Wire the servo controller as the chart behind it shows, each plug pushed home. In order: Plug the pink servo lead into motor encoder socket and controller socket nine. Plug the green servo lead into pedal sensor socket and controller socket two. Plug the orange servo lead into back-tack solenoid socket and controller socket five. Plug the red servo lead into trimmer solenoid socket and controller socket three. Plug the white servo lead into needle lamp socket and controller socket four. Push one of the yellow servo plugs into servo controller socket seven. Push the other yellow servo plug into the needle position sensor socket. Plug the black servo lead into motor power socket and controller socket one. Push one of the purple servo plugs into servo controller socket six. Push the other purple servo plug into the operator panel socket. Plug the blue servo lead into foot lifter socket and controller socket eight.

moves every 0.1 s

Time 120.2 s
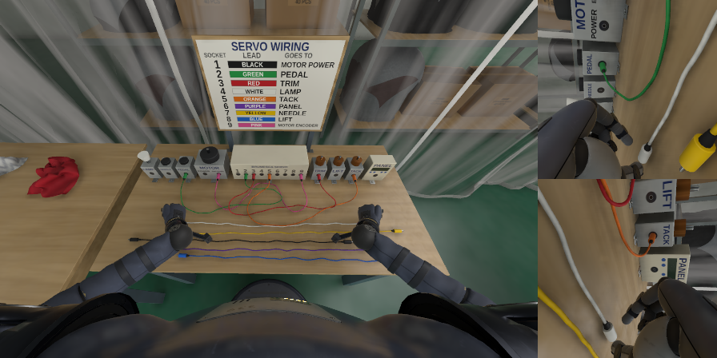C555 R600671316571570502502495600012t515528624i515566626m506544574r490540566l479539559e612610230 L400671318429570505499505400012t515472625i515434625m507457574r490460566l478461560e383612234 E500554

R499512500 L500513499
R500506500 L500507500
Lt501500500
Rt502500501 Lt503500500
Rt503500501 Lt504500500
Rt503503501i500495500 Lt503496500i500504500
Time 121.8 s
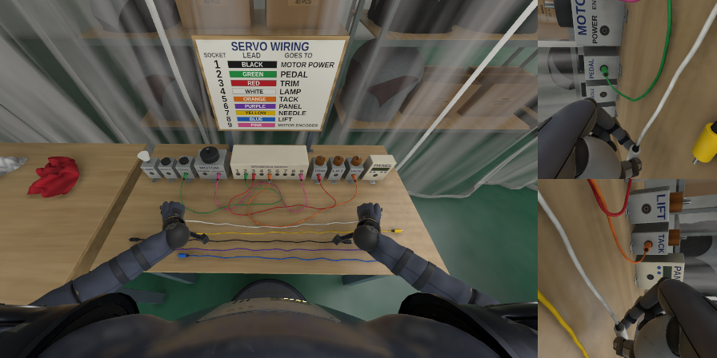C555 R597666317571570508494495600003t514533624i516557626m506544571r490540562l479539557e614608230 L399665320427568508491501400002t515467624i516442626m507456572r490460564l479460558e380609236 E500554

R471475511500487500500m500500497r500500497l500500498 L489474513494513506500m500500497r500500497l500500498
R463479514500485500500t500506498i501494498m500500497r500501498l500501498 L487479515493514507500m500500497r500500497l500500498
R459483515500484500500e496504514 L486483516493515507500t500495499m500500497r500499498l500499498
R458485514500484500500e495506516 L487487514493515507500t501494498i501506498r500499498
R458490513500484501500 L486492513493515507500m500500498l500499499
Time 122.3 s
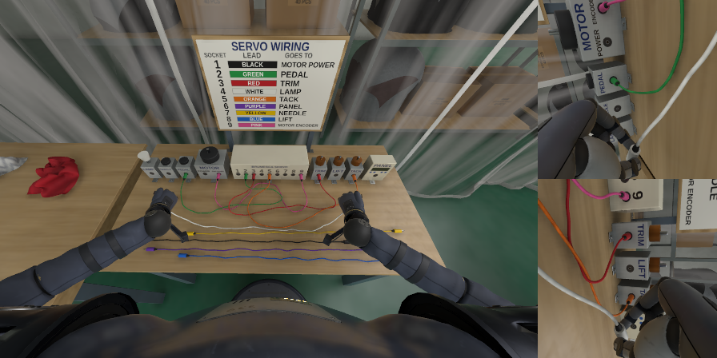C555 R576655325566570528466495594003t514533624i516557626m506544567r490541560l479540554e613609236 L392655328422559520465486407002t514466624i516442625m507456568r490459560l479460554e370596240 E500554

R457494512500484501500 L486496513493515507500t501493498i501507498r499499499l500500499
R456497512500483500500 L486499512493515507500t500494499i500506499
R456499512500483500500 L486500511493515507500t500493498i500507498m500500499r500499499
R457500512500483500500t501507498r500501499 L485501511493515507500t500492498i501509498m500499498r500499498l500499499
R457500512500483501500t501509498i501493498m500500499l500500499 L486501512493515506500i501507498
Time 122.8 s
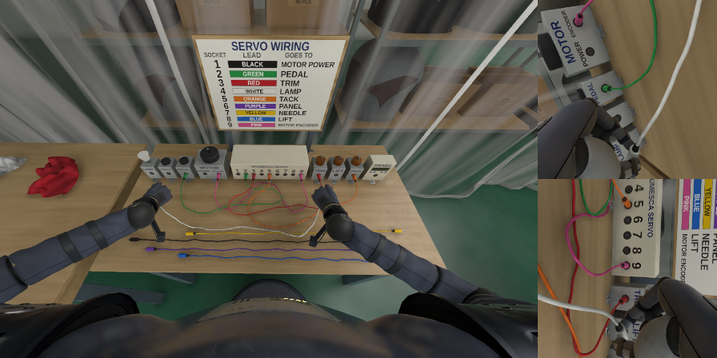C555 R552654333554570547438495579003t514533624i516557626m506544567r490541560l479540554e606615244 L384655335422552535444468424002t514466624i516442626m507456565r490458558l478459553e365586243 E500554

R457500511500484501500t501510498i501492498m500500498r499501498l500501498e489505520 L486500512493515506500i501508497l500500499
R457501511500484501500t501511497i501490497m500500497 L485500512493515507500t501490497i502510496m500500499r500500499l501500499
R457500512500483500500i502488496r500501498l500501498 L485501511493515507500t501489497l501500499
R456500513500483500500t502512496i502487495m500501498r500501498 L485501511493515507500t502488496i502511496m500500498r500499499l500499499
R456500512500483501500 L485500512493515507500r500499499
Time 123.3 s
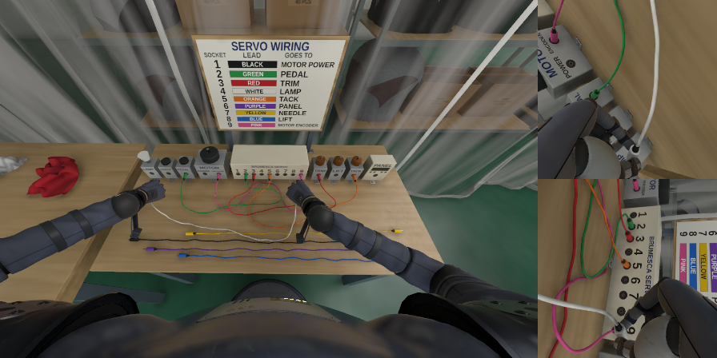C555 R527655340537570561417495556003t514533624i516557626m507545564r490543557l478542552e599618256 L376655343428548550431450447002t514466624i516443625m507455563r490457557l478458552e363579246 E500554

R456500512499483501500i502488496m500500499 L485500512493515507500t501489497i501510497l500500499
R457500513499483500500i502489496m500500499 L485500512493515507500t501491497i501509497
R457500513500484500500 L485500512493515507500t501490497i502510497
R459504514500484501500 L485503514493515507500t501491497i502509497
R462508516500483501500 L486508515492515507500t501492498i501508498
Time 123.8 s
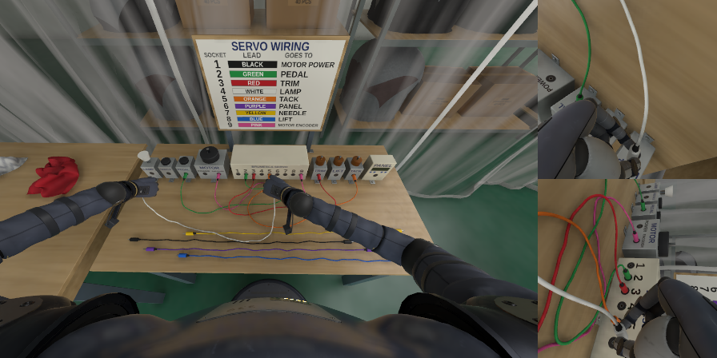C555 R503656348517570569404495528003t514534624i516557626m507545563r490543556l478542551e589618270 L368656350437546563428435475002t514466624i517442626m507455563r490457556l478458551e363575251 E500554

R468515519500483501500 L489515517492515507500t500495499i500505499m500500501r500500501l501500501
R473520520500484501500 L490520519493515507500m500500503r500501502l501501502
R478520520499486501500 L492521520494514506500i501506498
R484517519499489500500 L493518519495511505500
R492510518500494500500 L497511517497507503500t501493498i501508497
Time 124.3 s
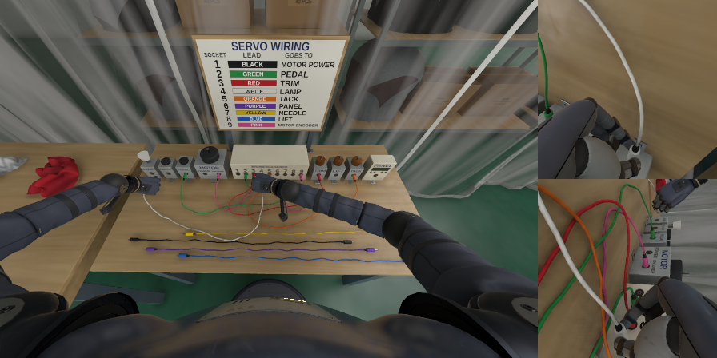C555 R489665359499571571400496503003t514534624i516557626m507545563r490543556l478542551e581611285 L364666361448547571432426500003t514466624i516442626m507455565r490458558l479459553e368580262 E500554

R498503514 L499504515t501494498i501506498
R501500507500499501500t501510497i501490497 L500500509500501501500i501505498
R501500502t501507498i501494498 L501499502l500500501
Rt501506499m500499502r500500501l500500501 Lm500501501r500500501
Ri501494498r500499502l501499501 Lt500495499
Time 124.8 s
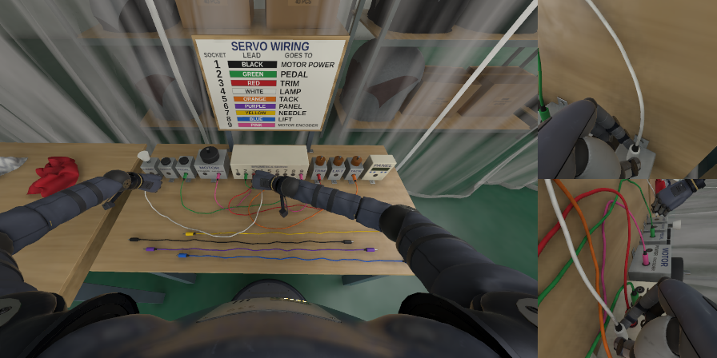C555 R489665362497570571400495502003t514533624i516557626m507545564r490543557l478542552e579609289 L364666364449547572433426501002t514466624i516442625m507456566r490458559l478459554e370582266 E500554

Rm500499503l501499502
hold
hold
hold
hold
R500499501499501500500 L500500501
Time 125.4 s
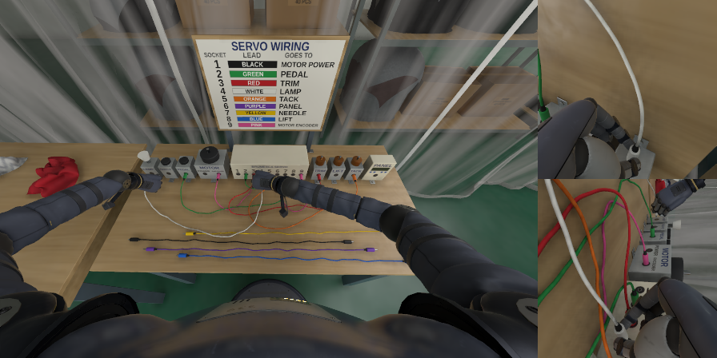C555 R489666362498571571400495502003t514533625i516557626m507544566r490542559l479541553e579609289 L364666364449547572433426501002t514466624i516442625m507456567r490458559l478459554e370582266 E500554

R500499502499502500500 L499500502501499500500
R499499503499503500500 L499500502502499500500
R499500502499503500500 L499500502502499500500
R500499503500502500500 L500499503
R500500504500502500500 L500499505
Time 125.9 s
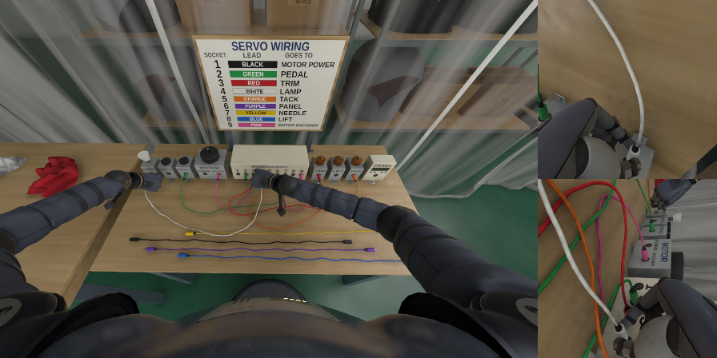C555 R489665364501571570400495506003t514533625i516557626m507544566r490542559l479541553e578609289 L363666366448545572433426498002t514466624i516442625m507456567r490458559l478459554e370583266 E500554

R500500506 L501499506
R500500507 L501500505
R500499505 L500500504
Rt500507498r500500501 Lt500493498
Rt500509497i501493498 Lt500492498i500507499
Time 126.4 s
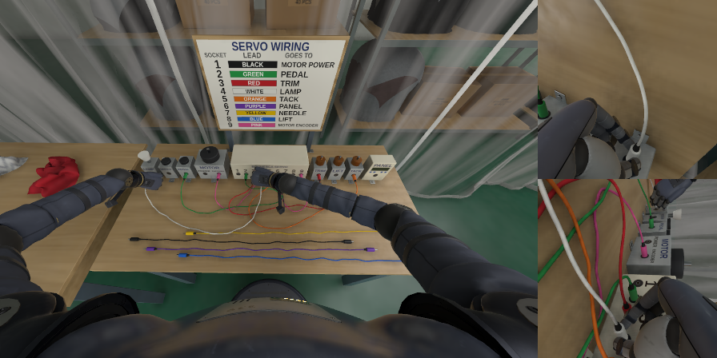C555 R489665366501572570400495507003t514533625i516557626m507544566r490542559l479541553e576609290 L363666368448545572433426498002t514466624i516442625m507456567r490458559l478459554e371583268 E500554

Rt500510497i501492498m500500499r500501499l500500499 Lt501491497i501508498m499500499r500500499l500500499
Rt500511497i502490497m500501498r500501498l500501498 Lt500491497i501510497m500499498r500500498l500499498
Rt500511497i502488496r500501498 L500499502501500500500t500490497i502511496m500499497r500499497
Rt500512496i502487495m500501498r500501498 Lt500488497i502512496
Rt500515495i502485494m500500499 Lt501486495i503514495
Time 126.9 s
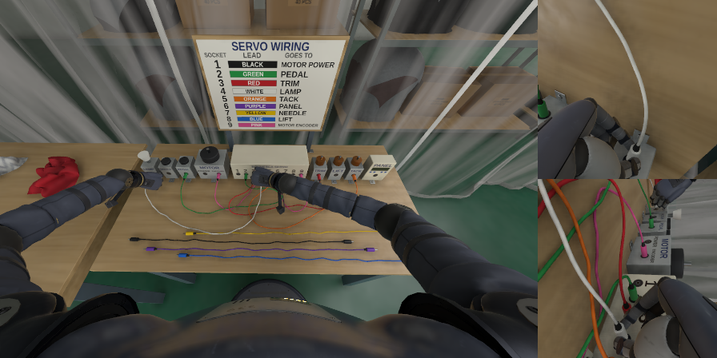C555 R489665366501572570400495507002t514534624i516557626m507545564r490543557l478542552e576609290 L363666367448545572433426498002t514466624i516442626m507455564r490457557l478458552e371583268 E500554

Rt502523491i504478490 Lt502478491i504521491
R501500502t502526490i504476489 L501498502t503475490i504524489
Rt503526489i505476489m500500499
L500499503l500500499
R502500504l500500499 L500499505m500500499
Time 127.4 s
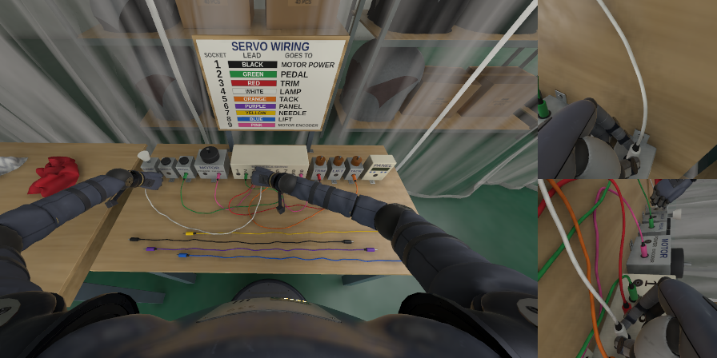C555 R489665366501572570400494507001t514535624i516557626m507545563r490543556l478542551e576609290 L363666368447545572433426498001t514465624i516443626m507455563r490457556l478458551e371583268 E500554

R502501506 L501499506
R502501507 L502499508
R503501509 L502499510
R503502510 L501499511
R503502512 L502498512
